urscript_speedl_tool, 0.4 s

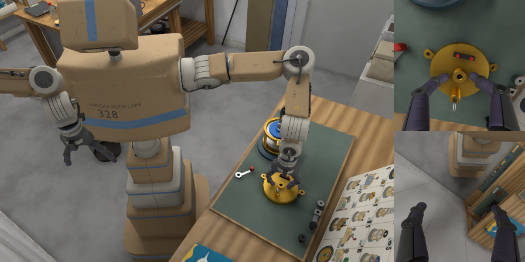R -397 714 550, 0 100 0, 100 0 2, 126, tips 0 -74 146, 0 74 147. L 235 948 577, 0 100 0, 96 0 -29, 39, tips 0 28 146, 0 -28 147. Base. Camera 999, -6 74 67, 100 8 0

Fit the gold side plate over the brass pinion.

speedl(in_tool([0.000, 0.000, 0.000, 0.00, 0.00, 0.00]), a=5) # right
rq_move(0) # right
set_thumb([0.000, 0.000, 0.000]) # right
set_index([0.000, 0.000, 0.000]) # right
speedl(in_tool([0.001, 0.001, 0.000, 0.00, 0.00, 0.00]), a=5) # left
rq_move(237) # left
set_thumb([0.000, -0.031, -0.005]) # left
set_index([0.000, 0.035, -0.007]) # left
set_base([0.000, 0.000, 0.000])
